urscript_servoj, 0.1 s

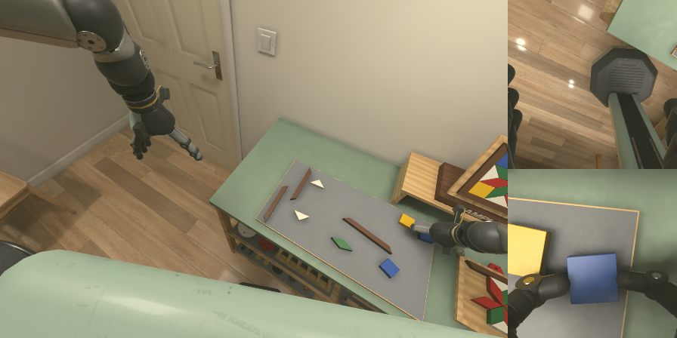R joints 57 84 -96 100 -33 -18 -158, 447 -530 23, 34 -8 -94, -23 -97 0, 37, tips 0 -27 130, 23 100 131, 0 27 131, -23 102 129. L joints -31 134 33 128 -61 25 -112, 427 287 321, 0 0 -100, 0 -100 0, 126, tips 0 76 145, 23 -74 147, 0 -74 147, -23 -74 147. Torso joints 865. Base. Camera 125 11 731, 57 10 -82, 17 -99 0
servoj([0.9992, 1.4623, -1.6768, 1.7471, -0.5722, -0.3148, -2.7653]) # right
rq_move(181) # right
set_thumb([0.000, -0.027, 0.130]) # right
set_index([0.023, 0.100, 0.131]) # right
set_middle([0.000, 0.027, 0.131]) # right
set_ring([-0.023, 0.102, 0.129]) # right
servoj([-0.5371, 2.3441, 0.5793, 2.2256, -1.0664, 0.4335, -1.9480]) # left
rq_move(0) # left
set_thumb([0.000, 0.076, 0.145]) # left
set_index([0.023, -0.074, 0.147]) # left
set_middle([0.000, -0.074, 0.147]) # left
set_ring([-0.023, -0.074, 0.147]) # left
set_torso([0.865])
set_base([0.000, 0.000, 0.0000])

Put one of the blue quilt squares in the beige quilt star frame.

rq_move(184) # right
set_thumb([0.000, -0.027, 0.129]) # right
set_index([0.023, 0.102, 0.129]) # right
set_middle([0.000, 0.024, 0.130]) # right
set_ring([-0.023, 0.102, 0.130]) # right
set_base([0.000, 0.000, 0.0002])
